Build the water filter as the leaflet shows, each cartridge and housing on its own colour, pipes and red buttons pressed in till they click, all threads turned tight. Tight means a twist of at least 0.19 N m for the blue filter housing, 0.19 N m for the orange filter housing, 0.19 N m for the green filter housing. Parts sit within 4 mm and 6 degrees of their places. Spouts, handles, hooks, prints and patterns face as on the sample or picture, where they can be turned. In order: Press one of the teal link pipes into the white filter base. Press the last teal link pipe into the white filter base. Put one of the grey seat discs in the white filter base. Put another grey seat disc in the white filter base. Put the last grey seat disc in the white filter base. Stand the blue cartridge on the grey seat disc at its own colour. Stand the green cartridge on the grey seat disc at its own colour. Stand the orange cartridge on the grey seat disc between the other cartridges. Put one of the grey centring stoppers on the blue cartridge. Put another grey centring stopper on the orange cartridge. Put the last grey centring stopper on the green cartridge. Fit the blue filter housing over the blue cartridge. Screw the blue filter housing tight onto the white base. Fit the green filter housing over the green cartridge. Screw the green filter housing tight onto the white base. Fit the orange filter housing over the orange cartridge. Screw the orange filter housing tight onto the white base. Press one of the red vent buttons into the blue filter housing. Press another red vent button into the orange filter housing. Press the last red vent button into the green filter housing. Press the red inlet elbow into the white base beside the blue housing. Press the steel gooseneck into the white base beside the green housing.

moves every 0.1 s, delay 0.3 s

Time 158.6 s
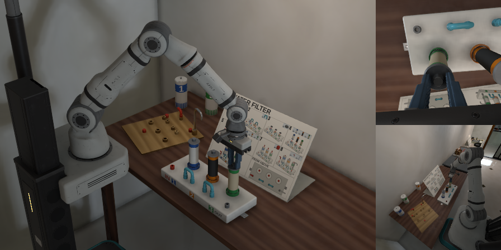C533 R543802654500600500433500575028e474681664

hold
R499490501
R499479503500500500540
R497475511500500500540
R494478522500500500540
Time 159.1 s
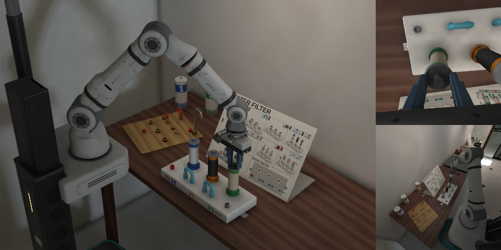C533 R543801654500600500433500575034e474681664

R490486535500500500540
R486493546
R485498551
R485500552
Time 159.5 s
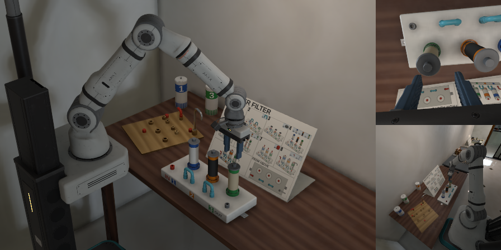C533 R542791661501600500433500575054e469676667

R485500552
R484500552
R484500552
R485499552
